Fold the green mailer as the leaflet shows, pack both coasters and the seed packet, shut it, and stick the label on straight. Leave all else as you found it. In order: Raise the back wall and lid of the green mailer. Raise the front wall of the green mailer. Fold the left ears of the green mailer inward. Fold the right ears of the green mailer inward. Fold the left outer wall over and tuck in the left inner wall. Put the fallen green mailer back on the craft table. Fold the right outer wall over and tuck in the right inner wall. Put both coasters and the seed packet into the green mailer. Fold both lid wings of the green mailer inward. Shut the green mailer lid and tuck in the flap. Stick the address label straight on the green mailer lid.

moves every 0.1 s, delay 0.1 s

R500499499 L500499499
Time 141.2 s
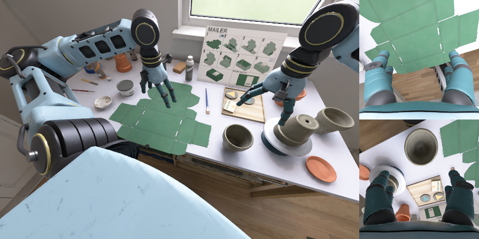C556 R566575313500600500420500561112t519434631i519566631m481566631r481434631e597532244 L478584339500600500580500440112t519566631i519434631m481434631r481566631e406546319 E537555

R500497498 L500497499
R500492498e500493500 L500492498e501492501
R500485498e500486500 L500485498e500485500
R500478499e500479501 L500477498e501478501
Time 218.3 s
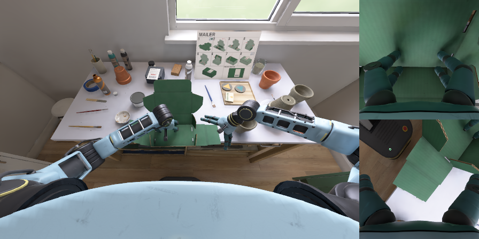C560 R544647316461592497445479581112t519407614i519595613m481595613r481407614e615570268 L481656327499598522400500497070t518543631i519457631m481457631r481543631e419605273 E501559

R487514516488518504500 Lt501500501
R486514516488519504500
R486514515488519504500
R486514515489518504500
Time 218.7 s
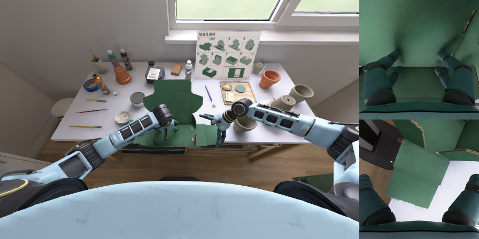C560 R539652321455589492467491594112t519407614i519595613m481595613r481407614e610575273 L481656327499598522400499497070t519543631i519457631m481457631r481543631e419605273 E501559

R489512512491515503500
R493507507
R497502503
hold
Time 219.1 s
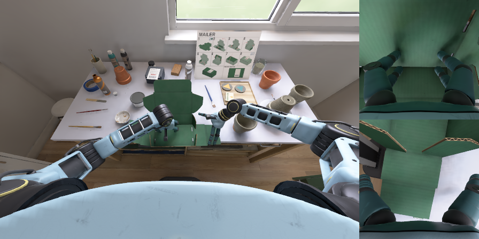C560 R535656325451587491482500598112t519407614i519595613m481595613r481407614e606578276 L481656327499598522400499498070t519543631i519457631m481457631r481543631e419605273 E501559

hold
R485500502499500507500
R471500503498500513500
R468501503498501514500e488512505
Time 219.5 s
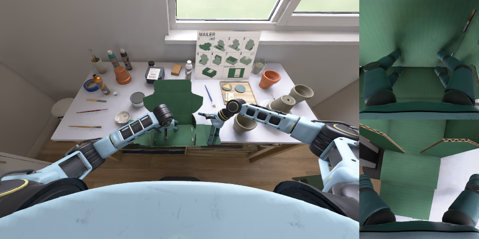C560 R532656326447584490482500598112t519407614i519595613m481595613r481407614e604580276 L481656327499598522400499498070t519543631i519457631m481457631r481543631e419605273 E501559

R475500502499501512500
R482501500499500509500
R486501498499500508500
R490501490 Li500494501
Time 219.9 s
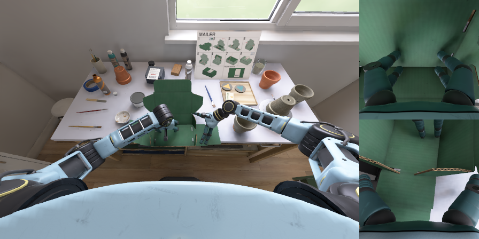C560 R523656326435575489483500599112t519407614i519595613m481595613r481407614e601584277 L481656327499598522400499497070t519543631i519457631m481457631r481543631e419605273 E501559

R495500482 Lt500501500
R499500475
R499500475500500501500i500499501
R496500482499502506500
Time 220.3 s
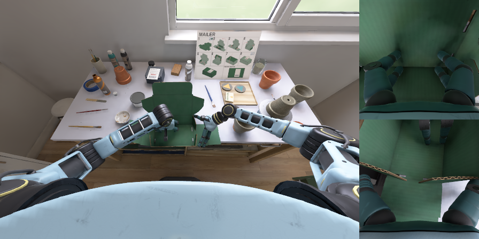C560 R522656320433573489483499599112t519407614i519596612m481595613r481407614e605583273 L482656327499598522400500497070t519543631i519457631m481457631r481543631e418605273 E501559

R493500490498505511500i500498502 Lt500500501
R491500496498507515500
R490499497498508516500
R490499498499508516500i500497503
